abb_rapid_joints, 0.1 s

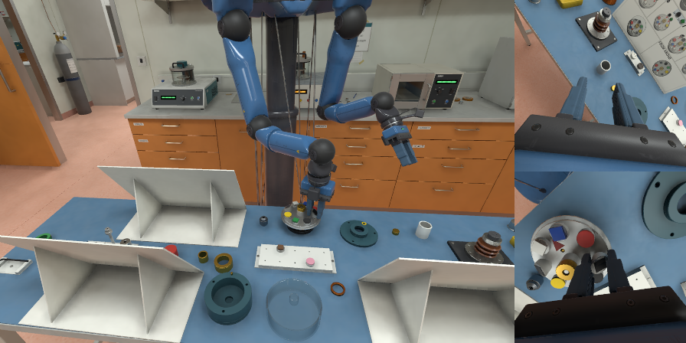R joints -25 17 84 0 -102 63, 499 -19 75, 0 0 -100, 61 79 0, 23. L joints 15 -18 135 0 -72 -160, 448 314 204, 68 19 -70, 48 -84 24, 40. Torso joints 793. Base. Camera 1147 -290 647, -85 11 -51, 15 99 -3
T_ROB_R: MoveAbsJ [-25.3,17.5,84.0,-0.3,-101.6,63.2], vmax, fine, tool0;
T_ROB_R: g_MoveTo 23.3;
T_ROB_L: MoveAbsJ [14.7,-18.1,135.0,-0.4,-71.7,-159.7], vmax, fine, tool0;
T_ROB_L: g_MoveTo 40.0;
Set_torso [792.7];
Set_base [0.0,0.0,0.0];

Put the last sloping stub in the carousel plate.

T_ROB_R: MoveAbsJ [-25.3,17.5,83.7,-0.3,-101.2,63.3], vmax, fine, tool0;
T_ROB_R: g_MoveTo 0.3;
Set_base [0.0,0.1,0.0];
